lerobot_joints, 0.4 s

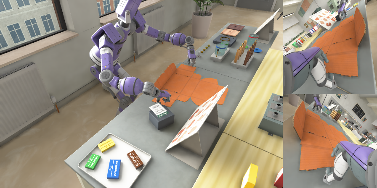R joints 73 51 -36 76 93 -62 -53, 584 -288 15, 7 9 -99, 58 81 12, 27, tips 16 18 107, 16 76 108, 6 44 74, -10 40 66. L joints 70 46 -27 74 87 -68 -55, 589 284 14, 7 -10 -99, -56 82 -13, 26, tips 16 -19 106, 16 -75 107, 6 -44 74, -10 -40 66. Torso joints 324. Base. Camera 969 -1257 925, -39 68 -62, 88 48 -3
{"right_j1.pos": 72.5, "right_j2.pos": 51.4, "right_j3.pos": -36.5, "right_j4.pos": 76.3, "right_j5.pos": 93.0, "right_j6.pos": -61.6, "right_j7.pos": -52.7, "right_grip.pos": 28, "right_thumb_x.pos": 16.0, "right_thumb_y.pos": 17.9, "right_thumb_z.pos": 106.6, "right_index_x.pos": 16.1, "right_index_y.pos": 75.8, "right_index_z.pos": 108.1, "right_middle_x.pos": 6.1, "right_middle_y.pos": 43.7, "right_middle_z.pos": 74.0, "right_ring_x.pos": -10.0, "right_ring_y.pos": 40.3, "right_ring_z.pos": 66.3, "left_j1.pos": 70.1, "left_j2.pos": 45.9, "left_j3.pos": -27.4, "left_j4.pos": 74.0, "left_j5.pos": 87.0, "left_j6.pos": -67.8, "left_j7.pos": -54.7, "left_grip.pos": 27, "left_thumb_x.pos": 16.2, "left_thumb_y.pos": -18.7, "left_thumb_z.pos": 105.9, "left_index_x.pos": 16.3, "left_index_y.pos": -75.0, "left_index_z.pos": 107.2, "left_middle_x.pos": 6.4, "left_middle_y.pos": -43.5, "left_middle_z.pos": 74.0, "left_ring_x.pos": -9.8, "left_ring_y.pos": -40.4, "left_ring_z.pos": 66.0, "t1.pos": 324.1, "forward.pos": 0.0, "left.pos": 0.0, "turn_left.pos": 0.0}

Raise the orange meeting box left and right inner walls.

{"right_j1.pos": 71.4, "right_j2.pos": 51.0, "right_j3.pos": -36.3, "right_j4.pos": 75.7, "right_j5.pos": 93.1, "right_j6.pos": -60.6, "right_j7.pos": -53.1, "right_grip.pos": 28, "right_thumb_x.pos": 16.0, "right_thumb_y.pos": 17.7, "right_thumb_z.pos": 106.5, "right_index_x.pos": 16.0, "right_index_y.pos": 76.0, "right_index_z.pos": 108.1, "right_middle_x.pos": 6.1, "right_middle_y.pos": 44.2, "right_middle_z.pos": 74.3, "right_ring_x.pos": -10.8, "right_ring_y.pos": 40.3, "right_ring_z.pos": 66.2, "left_j1.pos": 70.2, "left_j2.pos": 44.9, "left_j3.pos": -27.6, "left_j4.pos": 71.9, "left_j5.pos": 87.1, "left_j6.pos": -67.6, "left_j7.pos": -56.8, "left_grip.pos": 27, "left_thumb_x.pos": 15.6, "left_thumb_y.pos": -19.0, "left_thumb_z.pos": 105.9, "left_index_x.pos": 16.2, "left_index_y.pos": -74.6, "left_index_z.pos": 107.3, "left_middle_x.pos": 6.3, "left_middle_y.pos": -43.0, "left_middle_z.pos": 74.0, "left_ring_x.pos": -10.0, "left_ring_y.pos": -40.3, "left_ring_z.pos": 66.3, "t1.pos": 324.1, "forward.pos": -0.1, "left.pos": 0.0, "turn_left.pos": 0.0}
